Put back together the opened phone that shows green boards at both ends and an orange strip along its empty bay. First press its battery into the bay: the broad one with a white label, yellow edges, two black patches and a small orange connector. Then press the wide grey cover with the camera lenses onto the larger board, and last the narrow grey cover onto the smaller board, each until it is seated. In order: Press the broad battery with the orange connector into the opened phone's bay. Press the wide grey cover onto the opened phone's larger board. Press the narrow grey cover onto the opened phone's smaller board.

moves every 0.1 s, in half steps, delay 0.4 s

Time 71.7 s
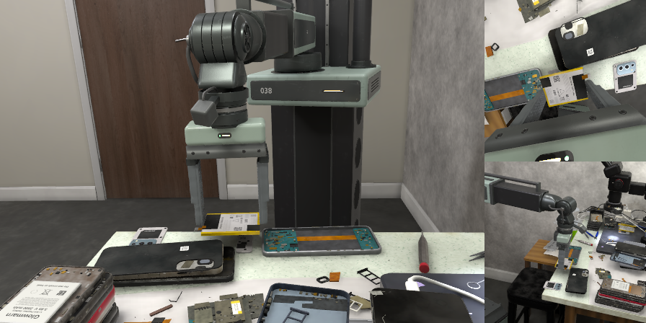C517 R498568393500600500400500506084e501501418

R581500487
R556498493
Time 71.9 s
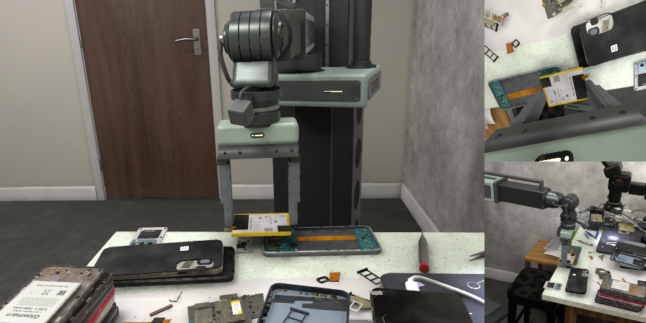C517 R509568391500600500400500506084e510501417

R528498496
hold
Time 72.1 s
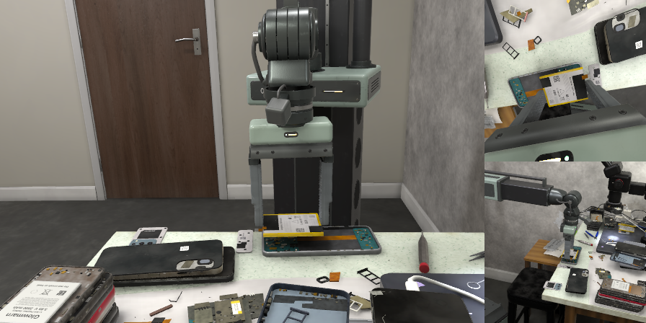C517 R520568390500600500400500506084e520501415

hold
hold
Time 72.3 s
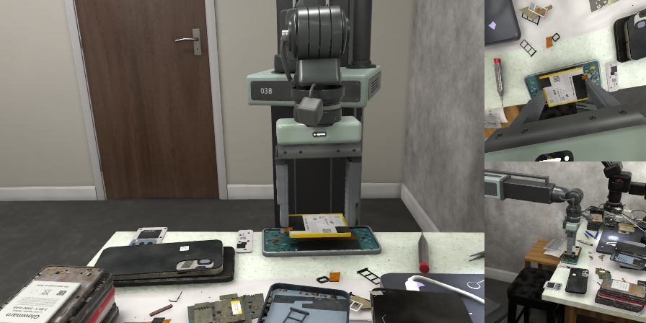C517 R528568389500600500400500506084e528501414

R500500500
R500510500e502510501
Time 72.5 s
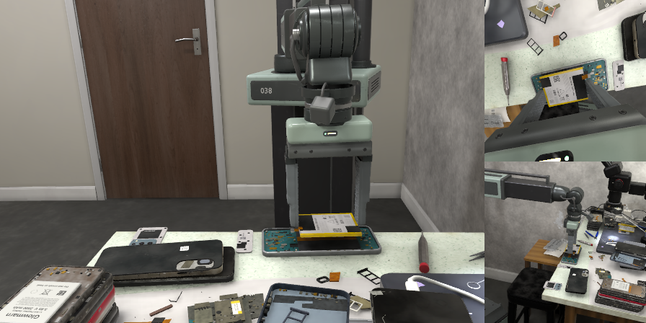C517 R530568388500600500400500506084e531501414

R500522500e502524501
R500530500e500532500
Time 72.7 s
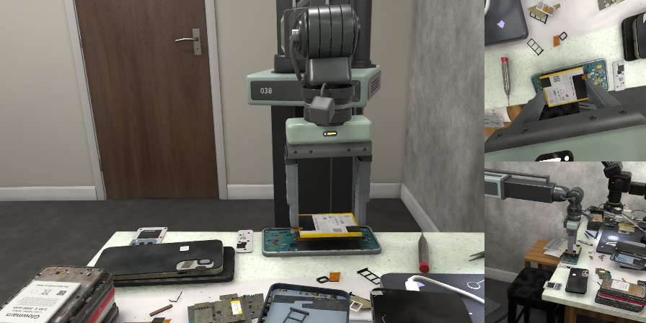C517 R530568388500600500400500506084e531501414

R500526500e500526500
hold
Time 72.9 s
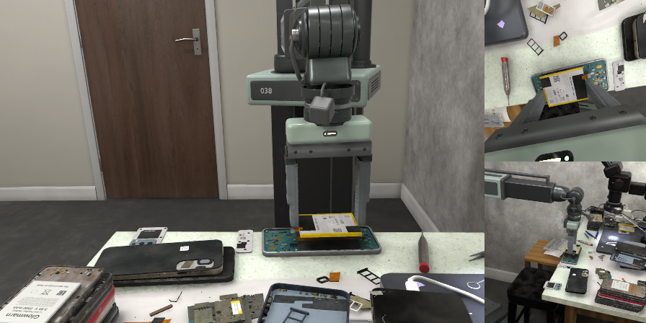C517 R530568388500600500400500506084e531501414

hold
hold
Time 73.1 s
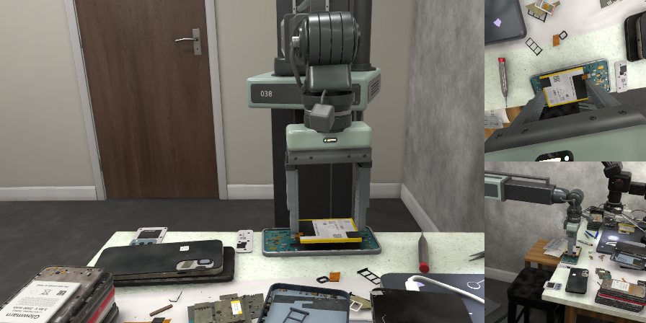C517 R530571388500600500400500506084e531503414

hold
R500500500500500500510
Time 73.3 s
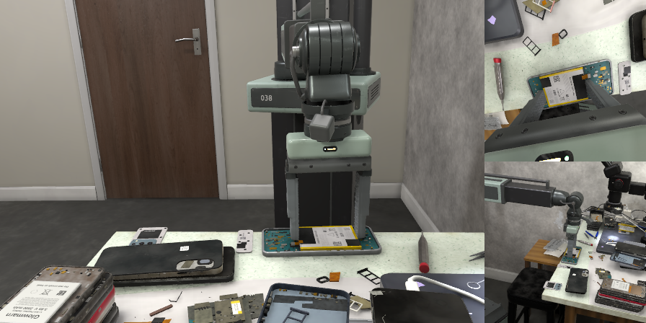C517 R530573388500600500400500506084e531506414

R500500500500500500505
hold
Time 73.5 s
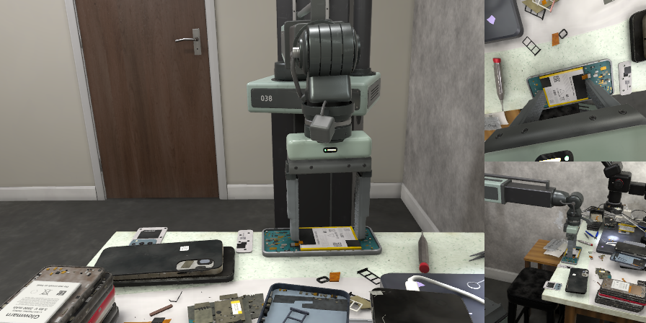C517 R530573388500600500400500506084e531506414

hold
hold
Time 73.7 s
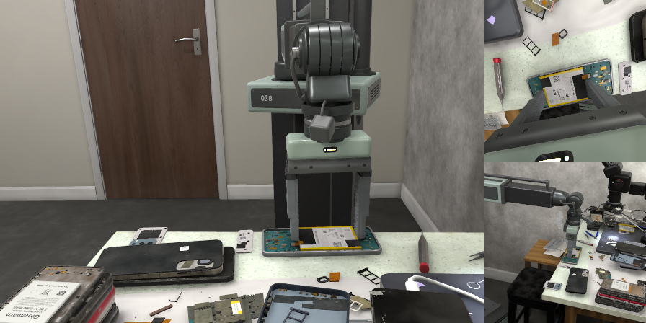C517 R530573388500600500400500506084e531506414

hold
hold
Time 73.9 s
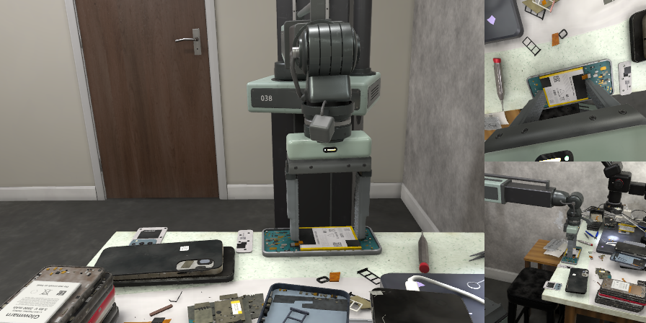C517 R530573388500600500400500506084e531506414

hold
R500498500
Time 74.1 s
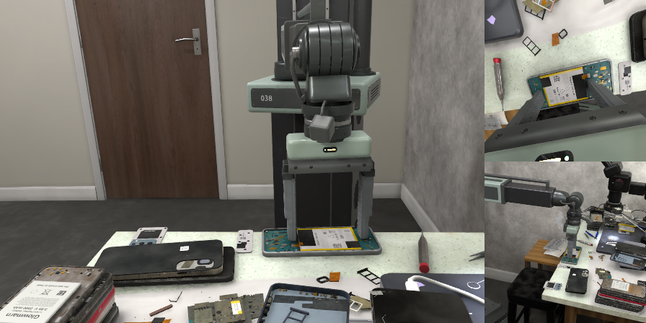C517 R530573388500600500400500506089e531506414

R500494500
R500492500
